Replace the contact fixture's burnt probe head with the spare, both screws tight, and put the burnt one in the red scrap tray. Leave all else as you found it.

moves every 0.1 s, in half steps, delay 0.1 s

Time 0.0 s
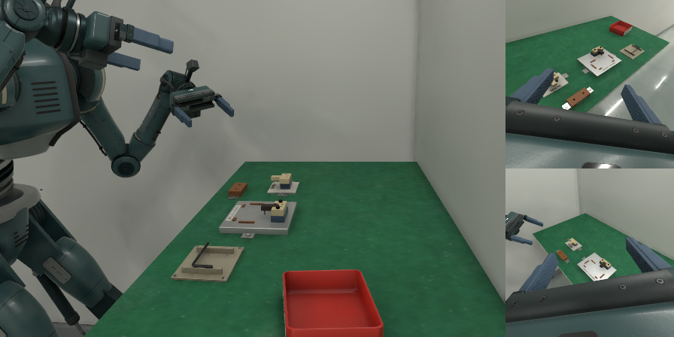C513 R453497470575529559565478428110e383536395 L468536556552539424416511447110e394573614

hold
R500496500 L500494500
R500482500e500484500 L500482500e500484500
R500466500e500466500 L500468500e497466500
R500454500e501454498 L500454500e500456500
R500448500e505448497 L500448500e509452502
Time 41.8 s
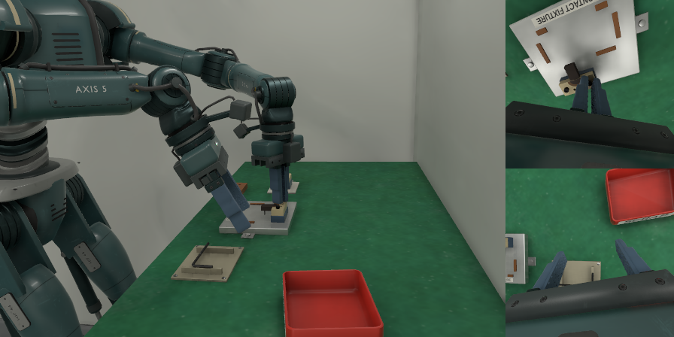C513 R490558425547588502504500400080e402504381 L508571490500600499566500576007e475506556

L500500500500456500500
L500500500498416499500
L500500500498398499500
L500500500497396500500
L500500500499394502500
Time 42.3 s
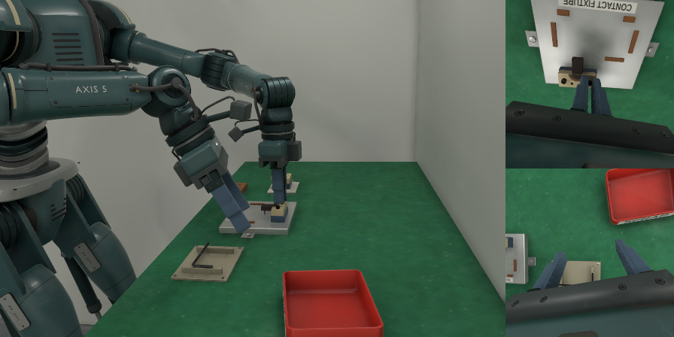C513 R490558425547588502504500400080e402504381 L508571490501600500510500599007e475508557

L500500500499394502500
L500500500497392500500
L500500500497394500500
L500500500497394500500
L500500500500394500500
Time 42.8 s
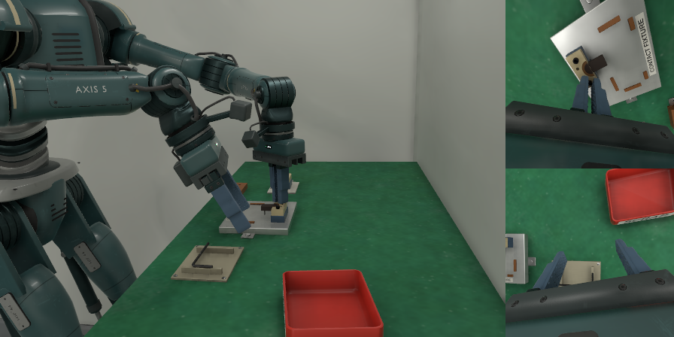C513 R490558425547588502504500400080e402504381 L508571490500600499429501571007e474510556

L500500500499394502500e491518498
L500500500497394500500
L500500500498394499500
L500500500500394500500
L500500500499394502500
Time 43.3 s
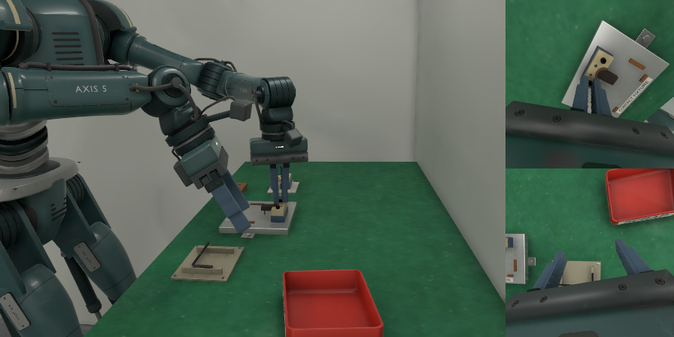C513 R490558425547588502504500400080e402504381 L508571490500600499402500480007e472513556

L500500500497394500500
L500500500497394500500
L498500499499394502500
L498500499499394502500
L498500499499394502500
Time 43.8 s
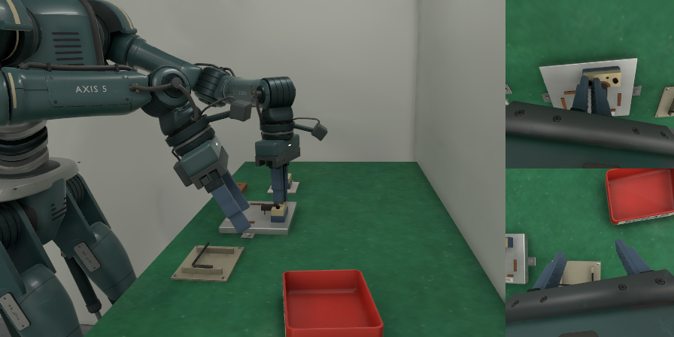C513 R490558425547588502504500400080e402504381 L508571491500600499463500407007e471517555

L498500499497394500500e488522493
L498500499497394500500
L498500499497394500500
L498500499499394502500
L498500499499394502500
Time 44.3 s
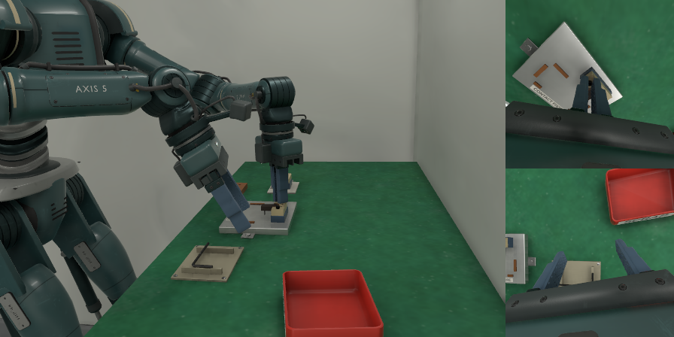C513 R490558425547588502504500400080e402504381 L508571491501600500565499424007e467522553

L498500499497392500500
L500500500497394500500
L500500500497402500510
L500500500499438502505
L500500500499476502500
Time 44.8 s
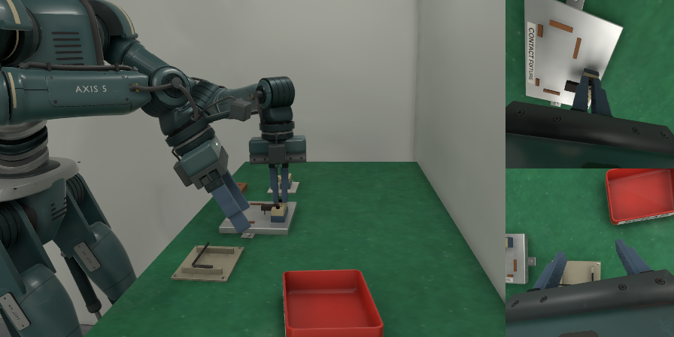C513 R490558425547588502504500400080e402504381 L508571491501600500600499501009e465526551

hold
L500500500500508500500
L500500500501546498500
L500500500501588498500
L500500500501608498500e511488509
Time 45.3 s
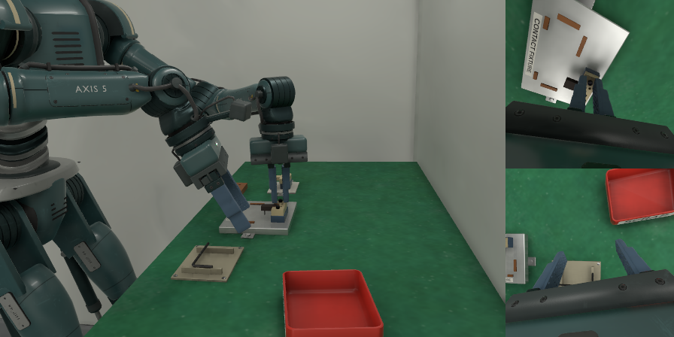C513 R490558425547588502504500400080e402504381 L508571491501600500600499498012e465525551

L500500500502610501500
L500500500503608500500
L500500500501608498500
L500500500500610500500
L500500500502610501500
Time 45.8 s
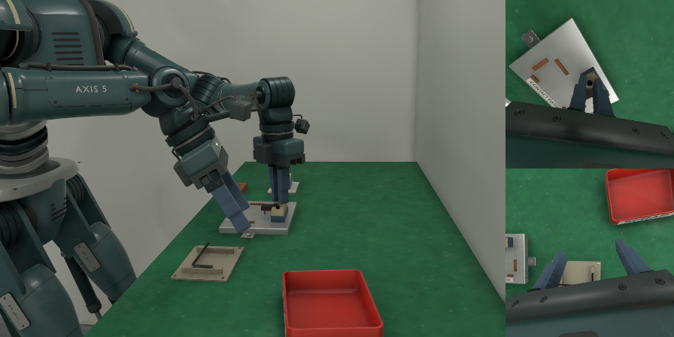C513 R490558425547588502504500400080e402504381 L508571491500600499542499409012e469520554

L500500500501610498500
L500500500501610498500e506490505
L500500500501608498500
L498500499503610500500
L500500500503610500500
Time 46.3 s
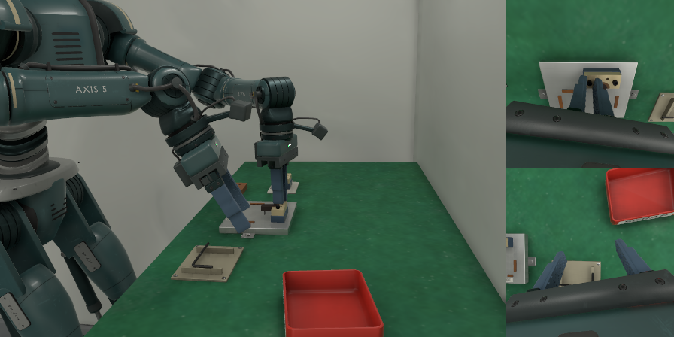C513 R490558425547588502504500400080e402504381 L508571490501600499454500411012e471517555

L500500500500610500500
L500500500500610500500
L502500501501610498500
L502500501503610500500e503492500
L500500500503608500500
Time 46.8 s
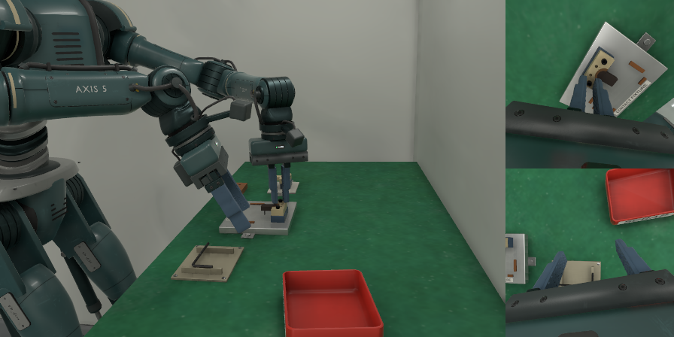C513 R490558425547588502504500400080e402504381 L508571490501600499400501494012e473512556

L498500499502610501500
L500500500500610500500
L502500501501610498500
L500500500501610498500
L500500500503610500500
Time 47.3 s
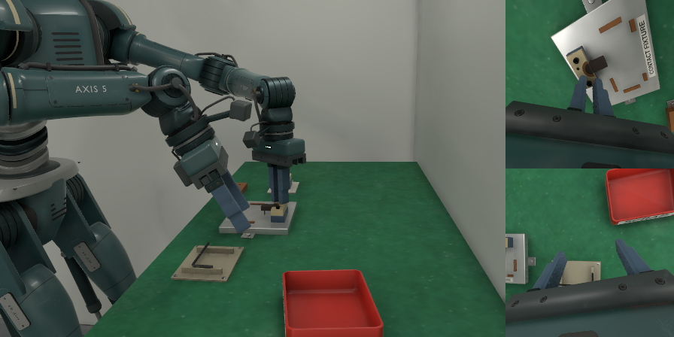C513 R490558425547588502504500400080e402504381 L508571490501600499451501587012e474508557

L500500500503610500500
L500500500502610501500
L500500500502610501500e500496500
L500500500501610498500
L500500500501602498500
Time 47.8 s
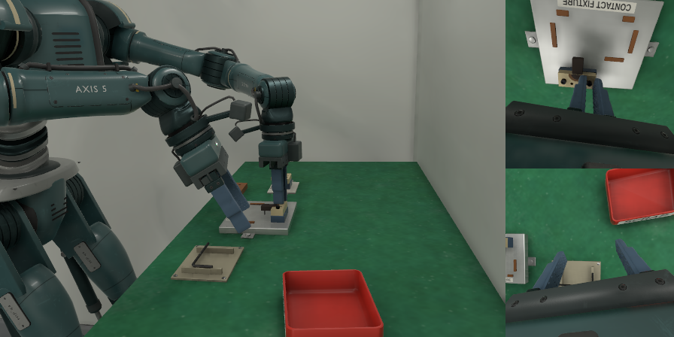C513 R490558425547588502504500400080e402504381 L508571490500600499549500587012e475506557

L500500500502566501500
hold
L500500500500504500500
hold
hold
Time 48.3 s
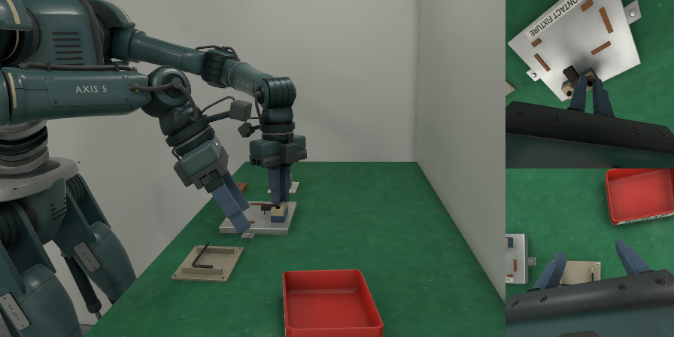C513 R490558425547588502504500400080e402504381 L508571490500600499579500561012e475505556

hold
L500500500500498500488
hold
L500498500500500500500
hold
L500498500500492500500
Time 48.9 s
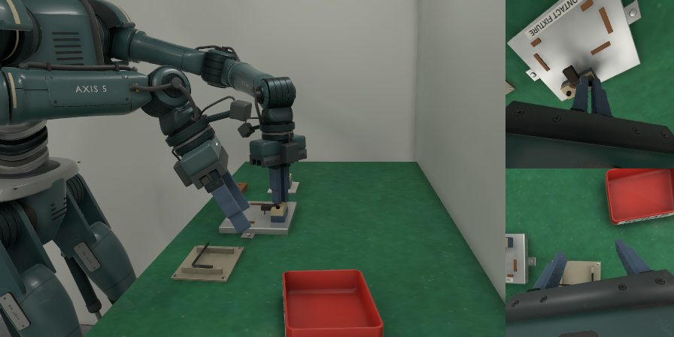C513 R490558425547588502504500400080e402504381 L508571490500600499578500562007e475505556

L500498500500454500500
L500498500500414500500
L500500500497394500500
L500500500497390500500
L502500501497390500500
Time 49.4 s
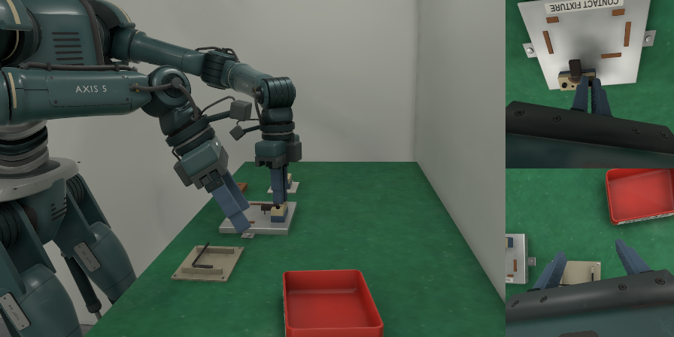C513 R490558425547588502504500400080e402504381 L508571490500600500536500593007e475506556

L502500501500390500500
L502500501500390500500
L502500501497390500500e494520501
L502500501497390500500
L502500501497390500500
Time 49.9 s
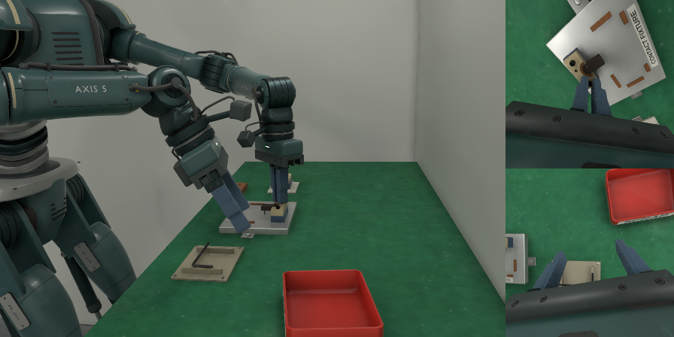C513 R490558425547588502504500400080e402504381 L508571490500600500440500580007e474509556

L500500500500390500500
L500500500500390500500
L500500500497390500500
L499500502497390500500
L499500502499390502500
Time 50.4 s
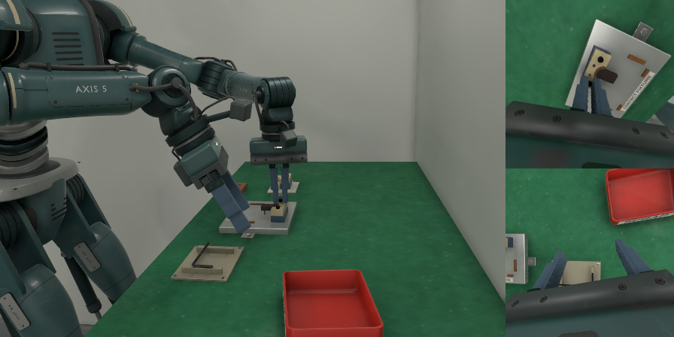C513 R490558425547588502504500400080e402504381 L508571490500600499400500490007e473513556

L499500502499390502500
L499500502499390502500
L499500502499388502500
L499500502499390502500
L497500500499390502500e489522491
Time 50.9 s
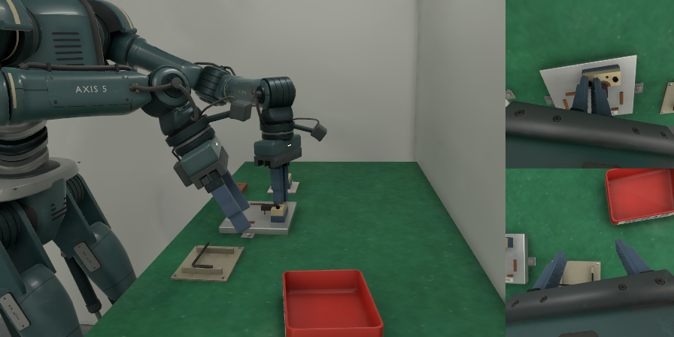C513 R490558425547588502504500400080e402504381 L508571491501600499457499410007e471516556

L497500500499390502500
L497500500499392502500
L498500499499390502500
L498500499499390502500
L498500499497390500500
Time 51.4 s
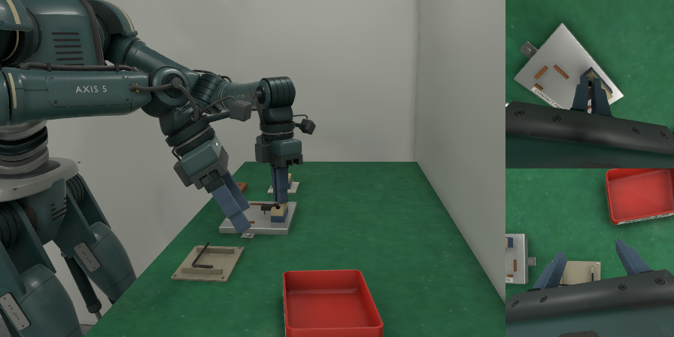C513 R490558425547588502504500400080e402504381 L508571491501600500555499416007e468521554

L498500499497390500500
L498500499497390500500
L498500499497398500510
L498500499499436502505
L500500500499476502500
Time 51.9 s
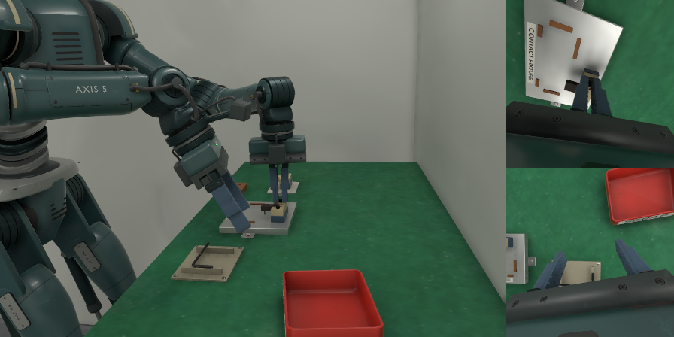C513 R490558425547588502504500400080e402504381 L508571491501600500600499507013e465526551

hold
L502500501500508500500
L500500500501546498500
L500500500501588498500
L500500500501608498500e512486507
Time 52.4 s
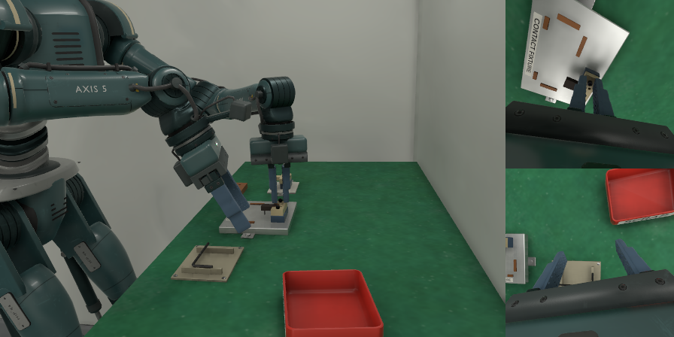C513 R490558425547588502504500400080e402504381 L508571491501600500600499498012e465525552

L500500500503608500500
L500500500503610500500
L500500500502610501500
L500500500500610500500
L500500500501610498500
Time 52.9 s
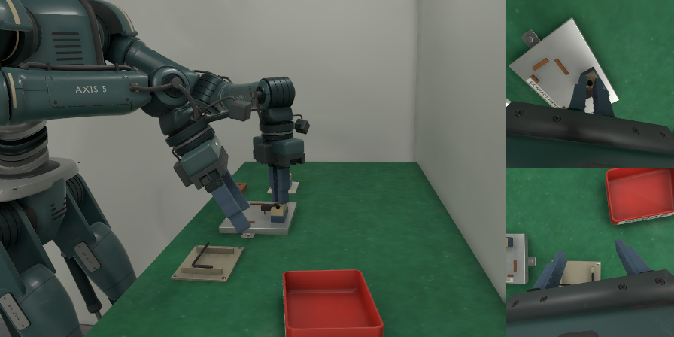C513 R490558425547588502504500400080e402504381 L508571491500600500543500410012e469519554

L500500500501610498500e506488505
L500500500503610500500
L500500500503610500500
L500500500500610500500
L500500500500610500500
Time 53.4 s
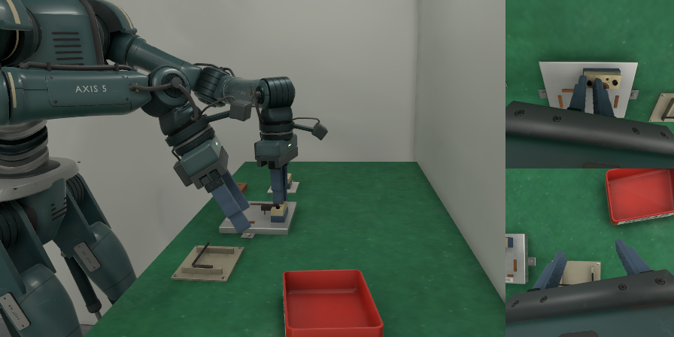C513 R490558425547588502504500400080e402504381 L508571491501600500454500411012e471516555

L500500500503610500500
L500500500503610500500e504490501
L500500500500608500500
L500500500500610500500
L502500501503610500500
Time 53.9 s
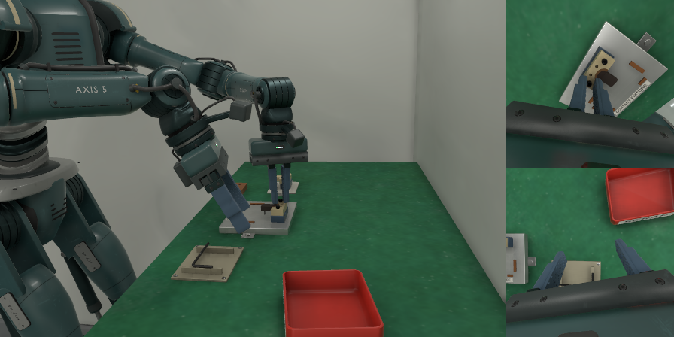C513 R490558425547588502504500400080e402504381 L508571490500600499400500504012e473512556

L502500501503608500500
L500500500500608500500
L500500500500610500500
L500500500503610500500e501494498
L500500500503610500500
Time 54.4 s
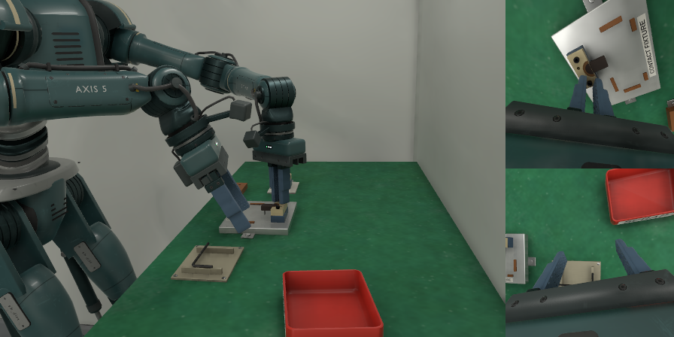C513 R490558425547588502504500400080e402504381 L508571491500600499442501582012e474508557

L500500500501610498500
L502500501501610498500
L500500500502610501500
L498500499502610501500
L500500500503602500500
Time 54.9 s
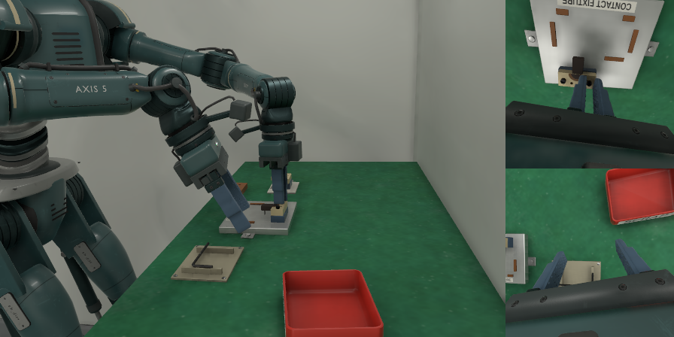C513 R490558425547588502504500400080e402504381 L508571491500600499540500592012e475506557

L500500500501564498500
hold
L500500500
hold
hold
L502498501
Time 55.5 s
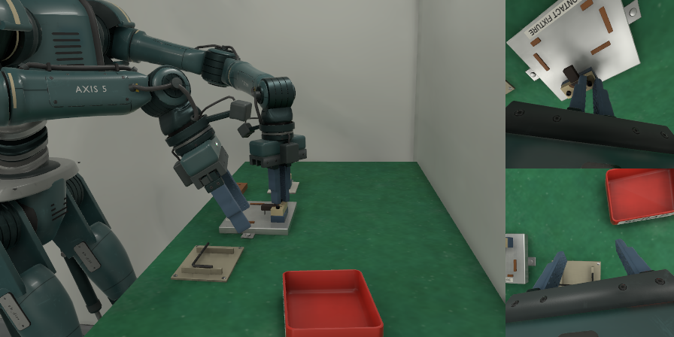C513 R490558425547588502504500400080e402504381 L508571490501600499578500562012e475505556

L502498501500500500488
hold
hold
hold
L502500501500492500500
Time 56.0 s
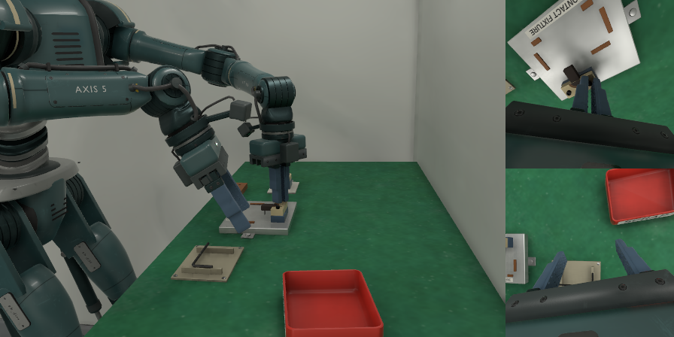C513 R490558425547588502504500400080e402504381 L508570490501600499578500562007e475504556

L502500501500454500500
L502500501499414502500
L502500501499394502500e494516501
L502500501498390499500
L502500501498390499500
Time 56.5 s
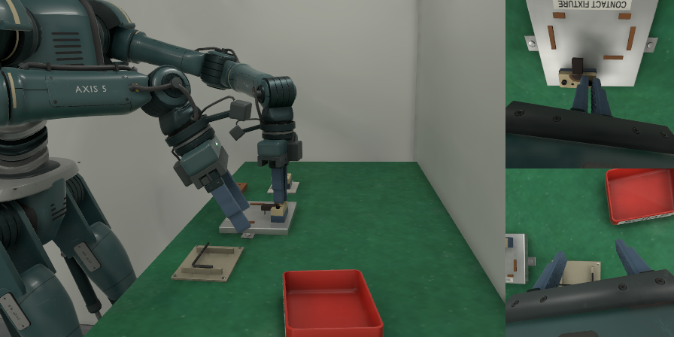C513 R490558425547588502504500400080e402504381 L508570490500600500517500599007e475507556

L502500501497390500500
L502502501499390502500
L502502501500390500500
L502502501498390499500
L502502501498390499500
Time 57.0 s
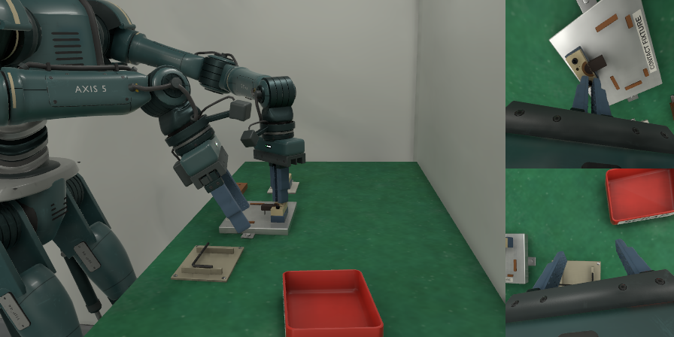C513 R490558425547588502504500400080e402504381 L508571490500600500432500573007e474509556

L502502501497390500500
L502502501497390500500
L500502500499390502500
L500502500500392500500
L500502500500390500500
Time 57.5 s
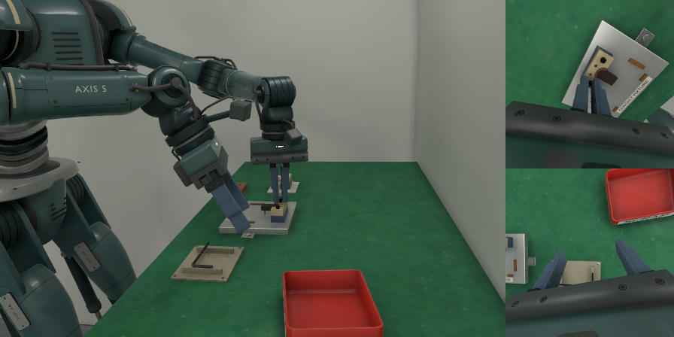C513 R490558425547588502504500400080e402504381 L508571490500600500405500470007e473512556

L500502500497390500500e491522498
L500502500497390500500
L500502500499392502500
L500502500499392502500
L500502500499390502500
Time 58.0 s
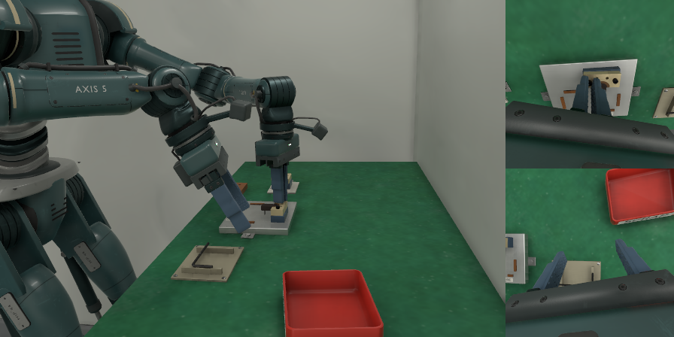C513 R490558425547588502504500400080e402504381 L508571491500600499466500406007e471516555

L500502500497390500500
L500502500498390499500
L500502500499390502500
L500502500499392502500
L500502500499390502500
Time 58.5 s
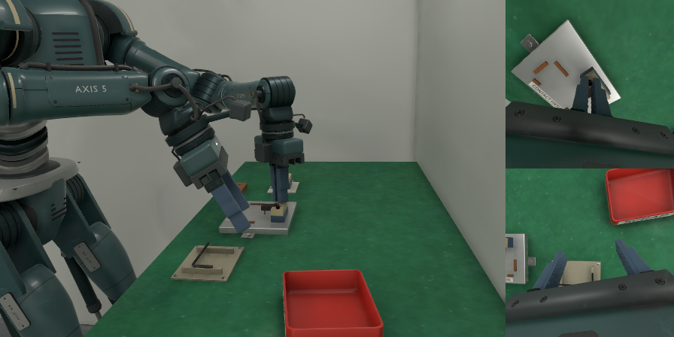C513 R490558425547588502504500400080e402504381 L508571491500600499562499422007e469520554

L500502500497390500500e485524490
L500502500497390500500
L500502500499398502510
L500502500500436500505
L498500499500476500500
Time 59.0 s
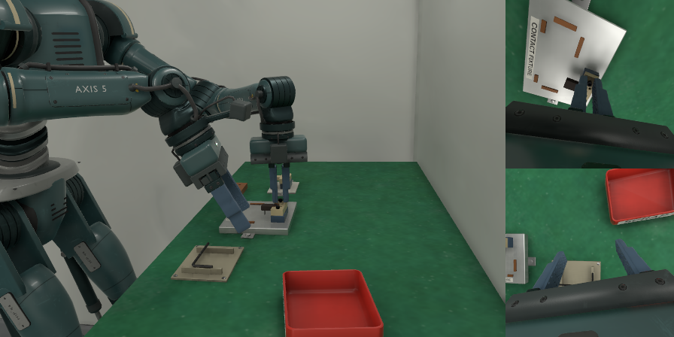C513 R490558425547588502504500400080e402504381 L508571491500600500600500509012e465526551

hold
L500498500500508500500
L500500500500546500500
L500500500500586500500
L501500498501606498500
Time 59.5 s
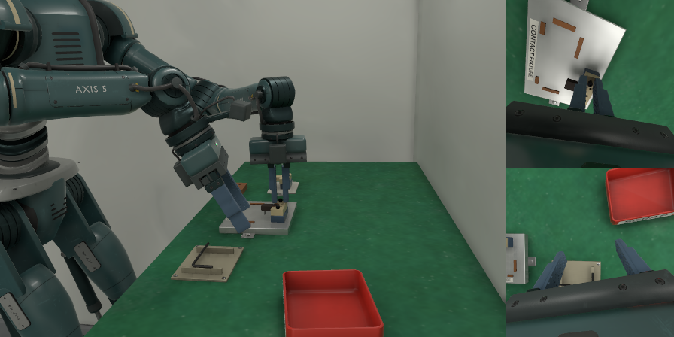C513 R490558425547588502504500400080e402504381 L508571491500600500598500478012e466524552

L501500498501608498500
L500500500503608500500
L500500500502610501500e508486506
L500500500500608500500
L500500500501608498500
